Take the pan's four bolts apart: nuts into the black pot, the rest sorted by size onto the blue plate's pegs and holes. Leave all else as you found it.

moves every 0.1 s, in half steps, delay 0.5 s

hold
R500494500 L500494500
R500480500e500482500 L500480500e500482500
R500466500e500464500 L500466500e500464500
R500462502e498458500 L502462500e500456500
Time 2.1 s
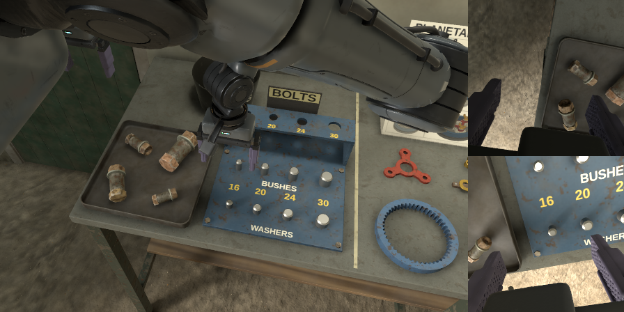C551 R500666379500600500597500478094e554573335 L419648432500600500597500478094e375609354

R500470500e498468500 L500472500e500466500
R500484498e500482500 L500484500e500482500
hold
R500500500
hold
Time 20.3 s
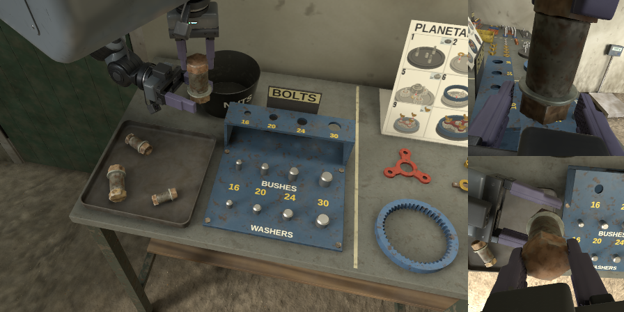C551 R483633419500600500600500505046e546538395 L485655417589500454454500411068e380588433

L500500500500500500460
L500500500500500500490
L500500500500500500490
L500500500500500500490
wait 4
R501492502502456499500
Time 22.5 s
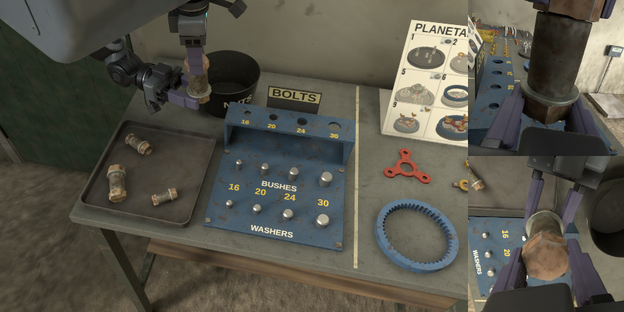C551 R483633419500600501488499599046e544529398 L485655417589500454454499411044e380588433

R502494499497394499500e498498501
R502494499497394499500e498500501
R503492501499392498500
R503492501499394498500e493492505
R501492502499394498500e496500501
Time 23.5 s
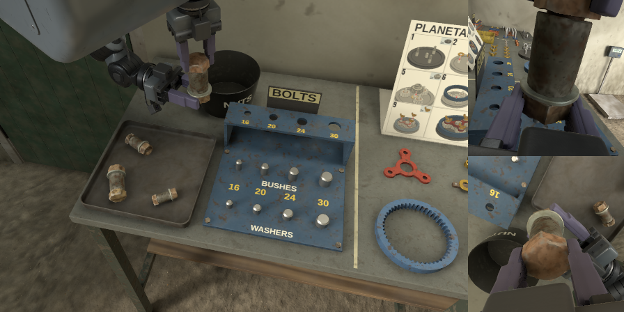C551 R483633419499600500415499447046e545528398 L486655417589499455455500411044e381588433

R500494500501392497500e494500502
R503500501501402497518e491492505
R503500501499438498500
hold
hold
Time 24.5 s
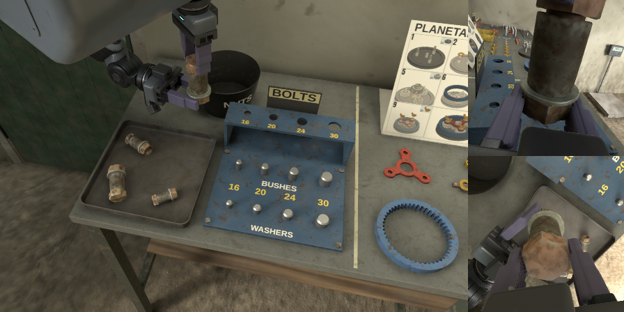C551 R483633419499600500554500416055e544528398 L485656417589501455455500411044e380588433

R500500500500590500500
R500502500500604500500
R501500502500606500500
R501500502500606500500e505524492
R500500500500606500500e501508497
R498500501500606500500
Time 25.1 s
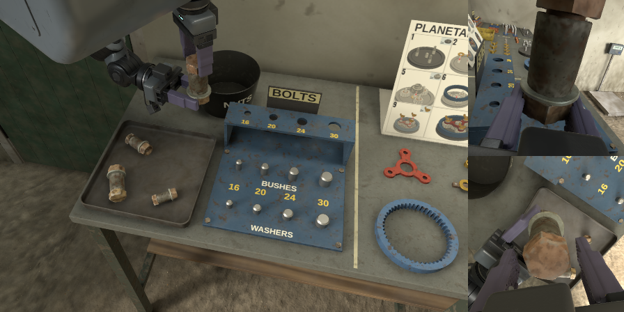C551 R483633419500600500542500409064e544528398 L485655417589501454454500411044e380588433

R500502500500606500500e499506498
R500502500500606500500e498498501
R501500502500606500500e497494503
R500500500500606500500e498502501
R501498502500606500500e500498500
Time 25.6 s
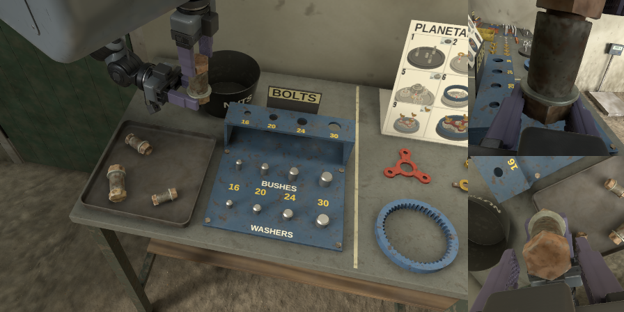C551 R483633419500600500447500415064e546535395 L485655417589501454454500411044e380588433

R501500502500606500500e498500501
R501500502500606500500e495494504
R500500500500606500500e498500501
R500500500500606500500e498500501
R500502500500606500500
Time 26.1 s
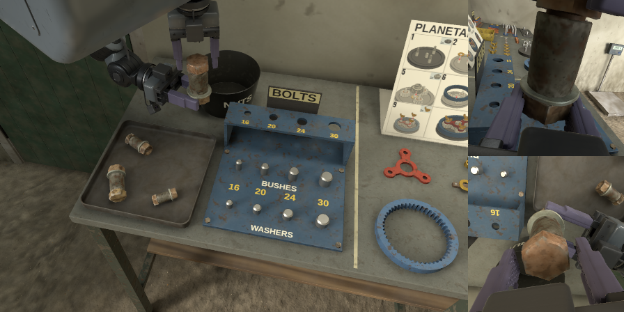C551 R483633419500600500400500500064e546536395 L485655417589501454454500411044e380588433

R500500500500606500500e498502501
R500500500500606500500e500500500
R501500502500606500500e497494503
R500500500500606500500e500500500
R500500500500606500500e500498500
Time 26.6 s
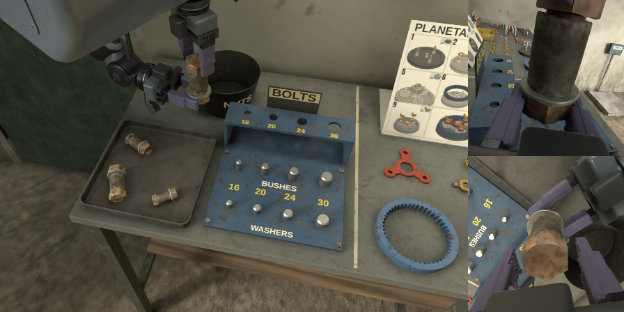C551 R483633419500600500447500585064e546536395 L485655417589501454454500411044e381588433

R500500500500606500500e498500501
R501500502500606500500e497494503
R501500502500606500500e500502500
R501500502500598500500
R500500500500562500500
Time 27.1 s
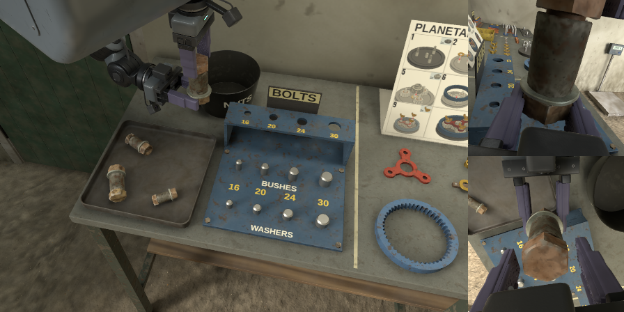C551 R483633419500600501543499590064e546536395 L485655417589501454454500411044e380588433

R500500500500522500500
hold
R501500502500500500470
hold
hold
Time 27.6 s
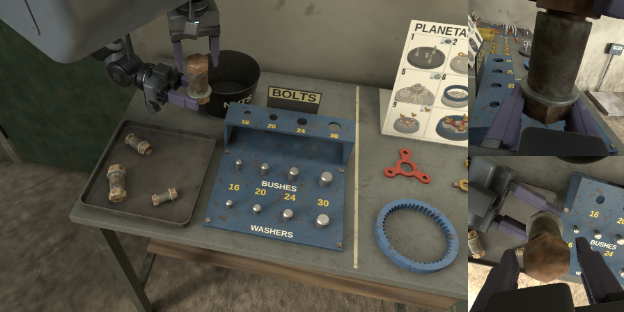C551 R483633419500600500599500514064e546538395 L485655417589501454454500411044e380588433

hold
hold
R500500500
hold
hold
R500500500500454500500
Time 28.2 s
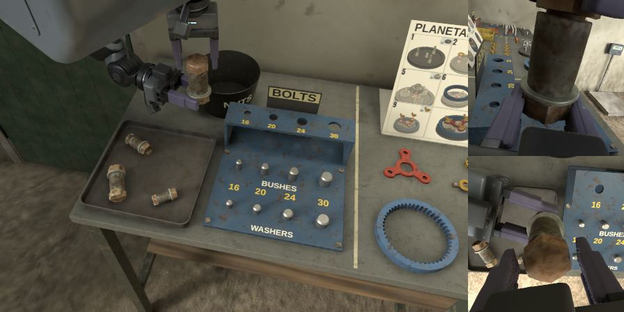C551 R483633419500600500600500505059e546539394 L485655417589501454454500411044e380588433

R500500500500410500500e495470510
R500498500500396500500
R500498500500394500500
R500500500498394501500e486460514
R500500500497394499500e492478507
R502498499499394498500
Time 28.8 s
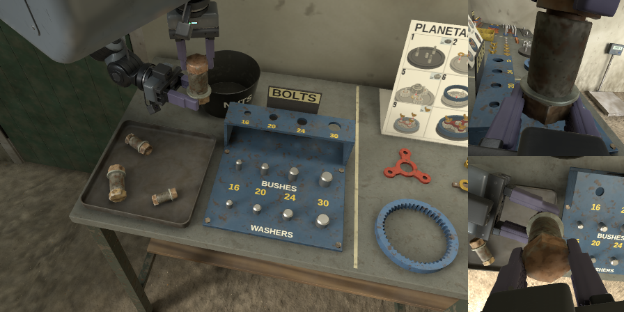C551 R483633419500600500598500518046e546538395 L485655417589501455455500411044e380588433

R502500499500394500500e500498500
R503500501497394499500e500500500
R501500502497394499500e498502501
R501500502499394498500e496500501
R502500499499394498500e500502500
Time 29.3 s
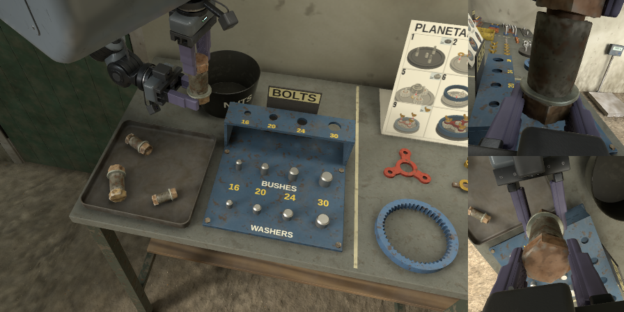C551 R483633419500600501538500593046e544529398 L485655417589500455455499411044e381588432

R502500499499394498500e497494503
R503500501499392498500e496502501
R501500502499392498500
R503500501499394498500e494500502
R503500501499394496500e494504502
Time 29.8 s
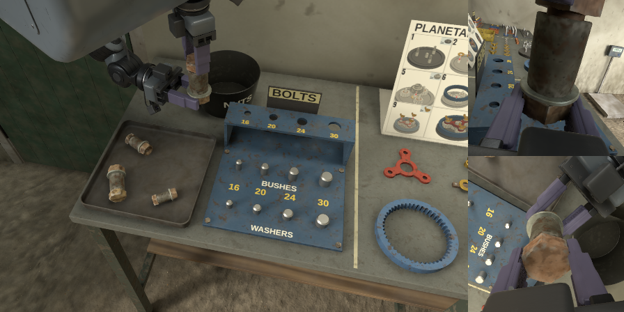C551 R483633419499600501442499582046e544529398 L485655417589500455455499411044e381588433

R501500502499394498500e494504502
R501500502501394497500e491494505
R501500502501394497500e496502501
R500500500501392497500
R501500502501394497500e494500502
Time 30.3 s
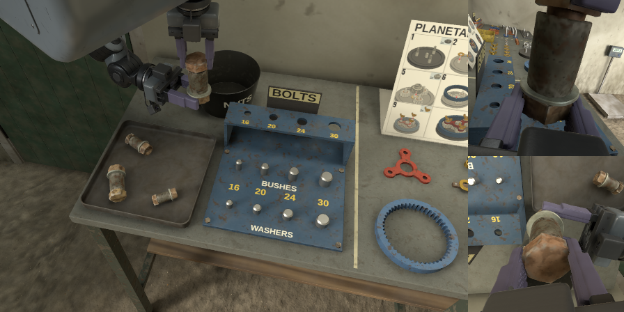C551 R483633419499600500400499494046e545528397 L485655417589499455455499411044e381588433

R501500502501394497500e496502501
R501500502499394498500e496502501
R501500502501392497500e496502501
R500500500501400497518e498502501
R500500500501438497500
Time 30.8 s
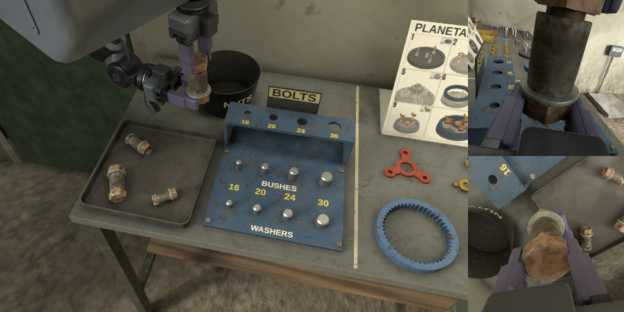C551 R483633418499600500451499413046e544528398 L485655417589499455455500411044e381588433

hold
hold
R501500502500500500500
hold
hold
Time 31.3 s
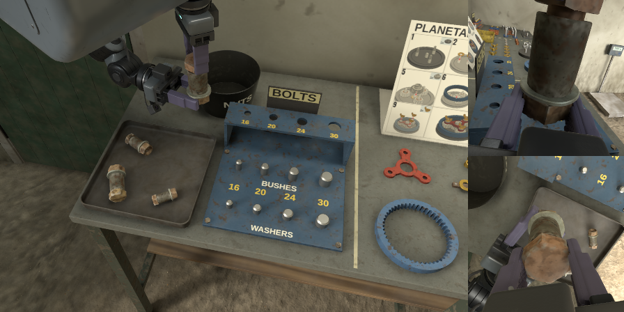C551 R483633418499600500546500411046e544529398 L485655417589500454454501411044e381588433

hold
R500500500500544500500
R500500500500590500500
R501500502500606500500
R501500502500606500500
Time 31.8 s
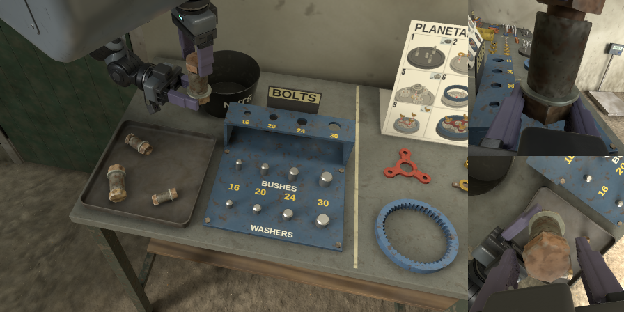C551 R483633419500600500554500416064e544528398 L485655417589501454454500411044e381588433

R502500499500606500500e504516494
R500500500500606500500e498502501
R501500502500606500500e500500500
R500500500500606500500e500502500
R500500500500606500500e498500501
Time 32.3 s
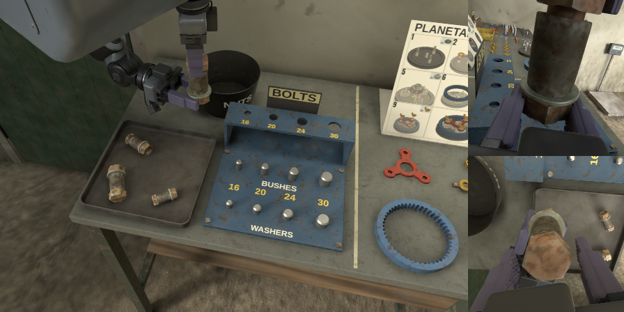C551 R483633419500600500494500400064e546533396 L485655417589501454454500411044e381588433

R500500500500606500500e498500501
R501498502500606500500e498498501
R500500500500606500500e498500501
R500500500500606500500e499508498
R500500500500606500500e500502500
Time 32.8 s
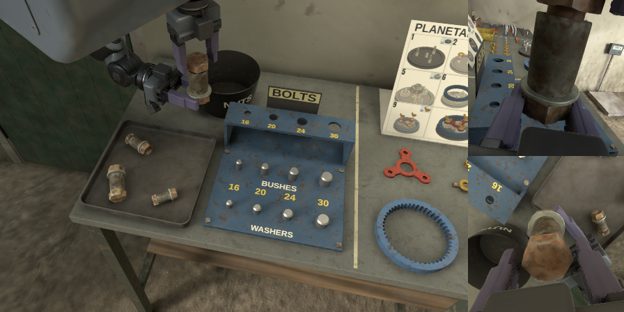C551 R483633419500600500412500452064e546536395 L485655417589501454454500411044e380588433

R501500502500606500500e500500500
R501500502500606500500e497494503
R500500500500606500500e498500501
R500498500500606500500e498500501
R501500502500606500500e500500500
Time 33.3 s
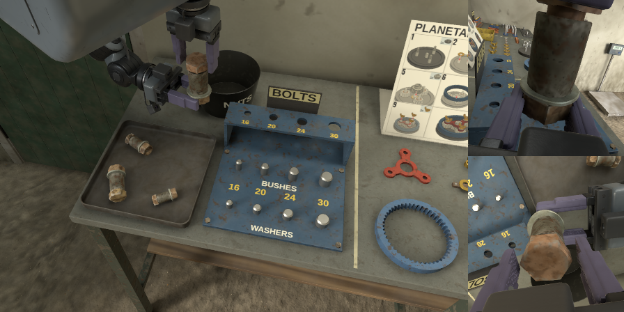C551 R483633418500600500412500548064e546536395 L485655417589501454454500411044e381588433

R501500502500606500500e497494503
R500500500500606500500e500500500
R500498500500606500500e500498500
R500500500500606500500e500500500
R501500502500606500500e500500500
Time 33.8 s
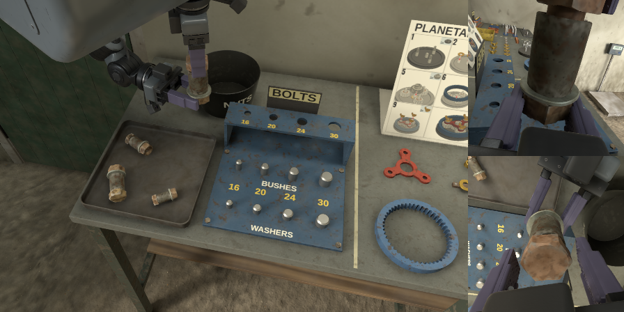C551 R483633419500600500494500600064e546536395 L485655417589501454454500411044e381588433

R500500500500606500500e501508497
R501500502500598500500
R500500500500560500500
R500500500500522500500
hold
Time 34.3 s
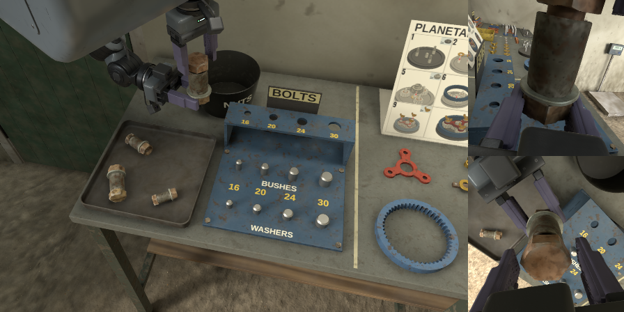C551 R483633418500600500581500558064e546535395 L485655417589501454454500411044e381588433

R501500502500500500470
hold
hold
hold
hold
